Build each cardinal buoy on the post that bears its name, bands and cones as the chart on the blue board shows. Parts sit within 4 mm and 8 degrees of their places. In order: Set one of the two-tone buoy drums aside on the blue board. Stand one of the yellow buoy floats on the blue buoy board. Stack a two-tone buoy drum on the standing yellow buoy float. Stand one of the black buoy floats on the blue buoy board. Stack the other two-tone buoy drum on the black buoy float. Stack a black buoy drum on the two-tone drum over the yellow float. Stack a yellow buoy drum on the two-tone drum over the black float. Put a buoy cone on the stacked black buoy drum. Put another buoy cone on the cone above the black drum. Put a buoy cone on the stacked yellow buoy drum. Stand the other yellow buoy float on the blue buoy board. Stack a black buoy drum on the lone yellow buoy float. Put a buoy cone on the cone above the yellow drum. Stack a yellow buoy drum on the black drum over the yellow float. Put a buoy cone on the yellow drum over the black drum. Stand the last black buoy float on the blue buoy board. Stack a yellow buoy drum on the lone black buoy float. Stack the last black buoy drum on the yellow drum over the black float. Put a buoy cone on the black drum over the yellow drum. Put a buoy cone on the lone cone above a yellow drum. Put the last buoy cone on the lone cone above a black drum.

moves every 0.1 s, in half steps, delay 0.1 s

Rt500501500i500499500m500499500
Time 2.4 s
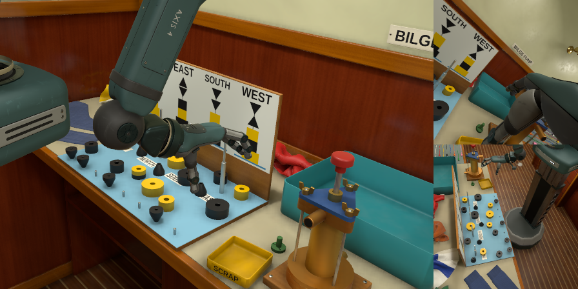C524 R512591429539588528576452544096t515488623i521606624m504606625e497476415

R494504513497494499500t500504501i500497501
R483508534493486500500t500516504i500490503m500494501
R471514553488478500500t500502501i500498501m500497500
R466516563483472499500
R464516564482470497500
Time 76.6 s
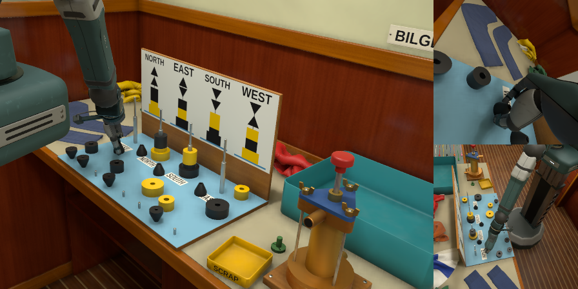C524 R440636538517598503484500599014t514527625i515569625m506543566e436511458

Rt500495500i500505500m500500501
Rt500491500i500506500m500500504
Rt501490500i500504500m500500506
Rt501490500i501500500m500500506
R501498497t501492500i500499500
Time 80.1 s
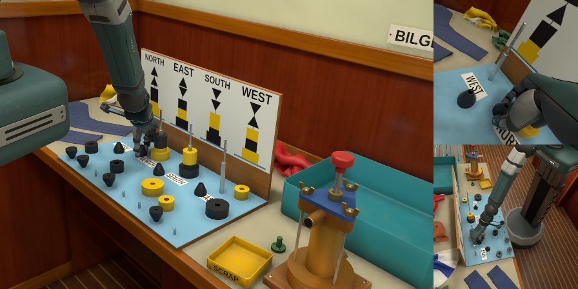C524 R458636537486599506539500592015t515525625i515566625m506543574e448512457

R500498500t500508499i500494499m500500497
R500478500i500494499m500500497
R498452501m500500497
R498422501t500506499m500500497
R499406498
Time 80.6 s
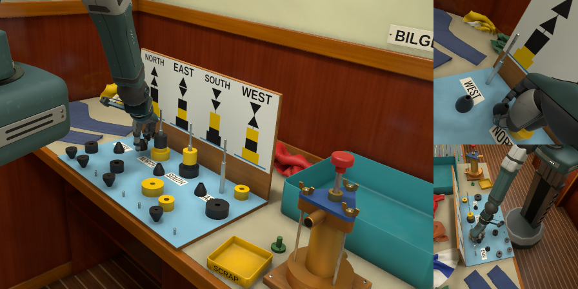C524 R458629537486599506539500592014t515526625i515566625m507543569e448507457

R502396499m500500497
R503396498
R511400498500502500500
R523412495498504501500m500501498
R541436491498508501500
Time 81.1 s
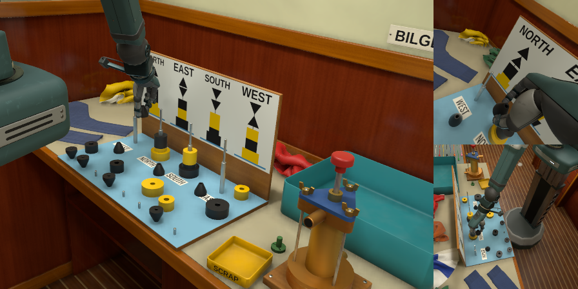C524 R460603537486599507540499592014t515526625i515566625m507543566e447484453

R556460487500510500500
R556484487500510500500
R546498491500508500500
R525502494
R510502497
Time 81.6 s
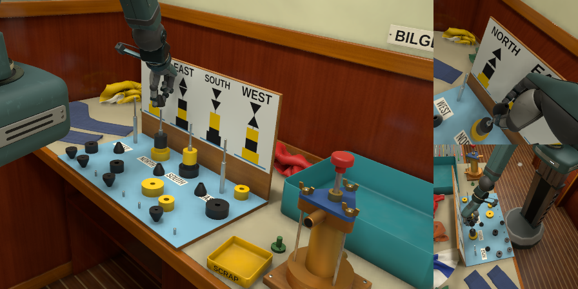C524 R472596534486599508547500588014t515526625i515566625m507544564e452477449

hold
hold
R500504500495502503500
R500510500494504506500
R500516500496504505500
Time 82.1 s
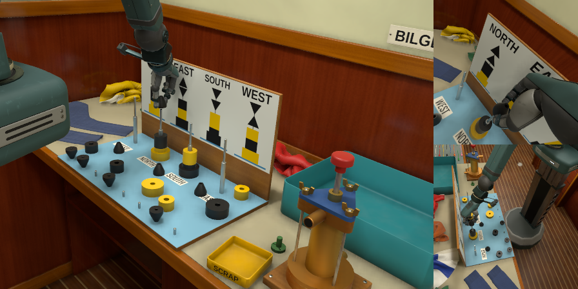C524 R472596534485599506548502588014t515526625i515566625m507544564e453477449

R500520500
R500526500
R500534500
R500550500
R500560500
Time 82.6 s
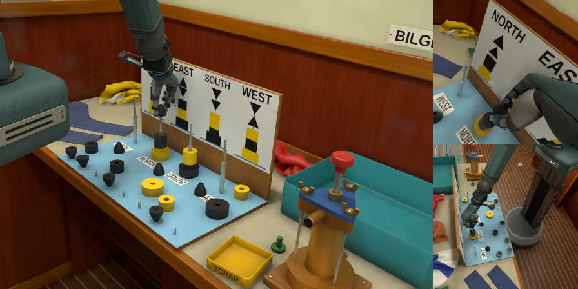C524 R472604534484599505549504587014t515526625i515566625m507544564e453482450

R500554500
R499538498t500505499i501495499
R499520498t500502500i500498500
R500510500t500499500i500501500
Rt500497500i500503500
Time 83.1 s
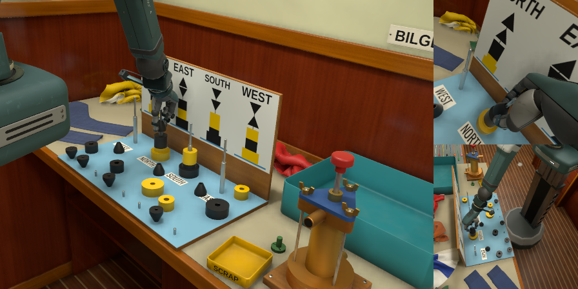C524 R472614534484599505549503587015t514526625i515567625m507544564e454491453

Rt500495500i500505500
Rt500493500i500507500m500499504
Rt501496500i500505500m500500506
Rm500500506
Rm500500506
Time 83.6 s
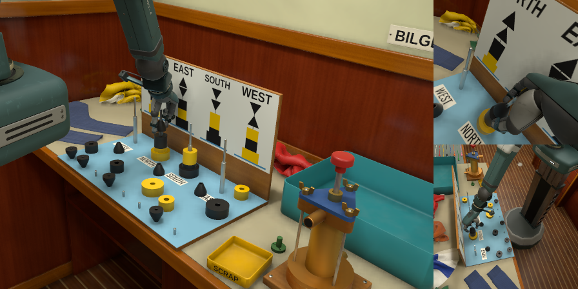C524 R472614534484599505549504587025t515519625i515574625m507544569e454492453

R500486500
R500464500
R499438498
R499412498
R491406489500498500500m500500501
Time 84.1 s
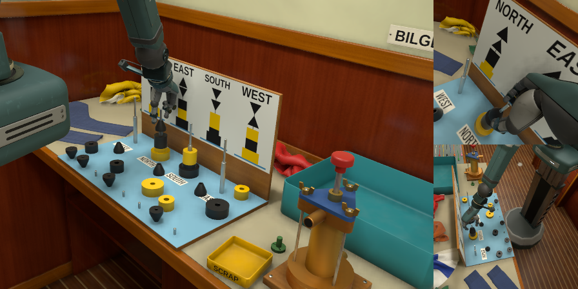C524 R472605534484599505549503587025t515519625i515575625m507544573e454486452

R478416478499496498500
R470452467499494498500
R473498456499494498500
R486542450499496498500
R503572451500498496500
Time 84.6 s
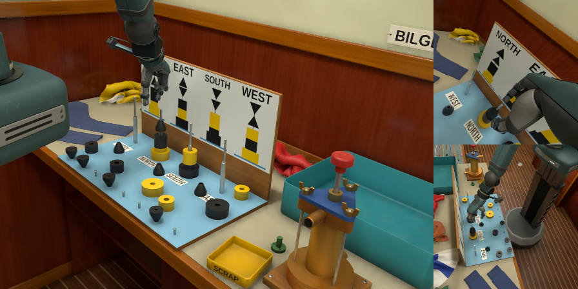C524 R466593526485599505546502589025t515519625i515575625m507543574e451470446

R518588452
R524594455501502497500
R523592458501504497500
R523588460501504497500
R521574466
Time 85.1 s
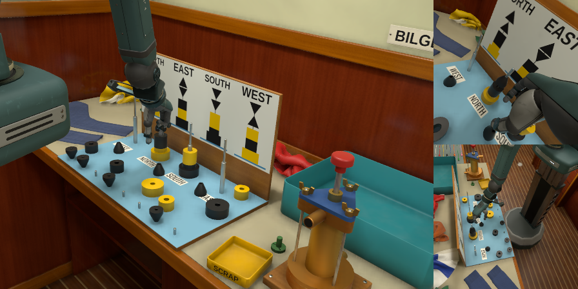C524 R471616514488599505547501588025t515519625i515575625m507543574e455482450

R517554474501502497500
R511534484500502500500
R505514492500502500500
hold
hold
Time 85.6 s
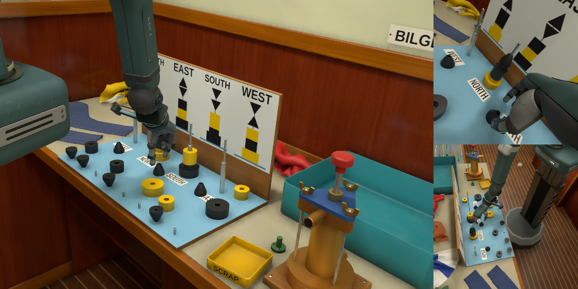C524 R474627509489599506549500587025t515519625i515575625m507543574e459492451

R502500499
hold
hold
hold
R500520500
R500538500
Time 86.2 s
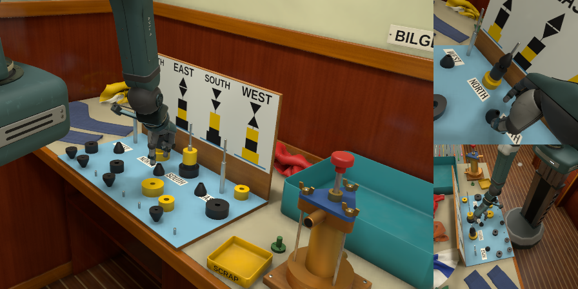C524 R474627509489599506549500587025t515519625i515575625m507543574e459491451

R501542502
R500536500t500506500i500495500
R501524497
R502510499t500506500i500495500
Rt500505500i500495500
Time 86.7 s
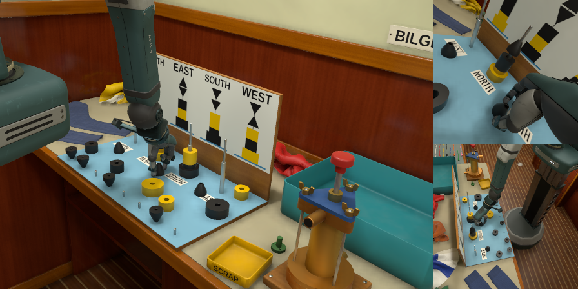C524 R474636509489599505549500587018t515524625i515571625m507543574e460500453

R500502500t500505500i500495500
Rt500506500i500495500
Rt500503499i501498500
Rt500507498i501495499m500500499
Rt500509498i501493498m500500497
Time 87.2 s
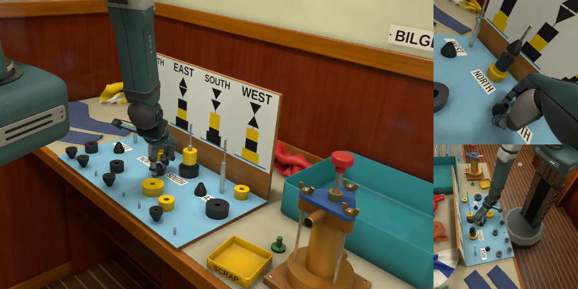C524 R474636509489599505549501587015t515525625i515567626m507544574e460500453

Rt500510498
Ri501493498m500500497
R501498502m500500497
R501480502502500499500m500500497
R498456501
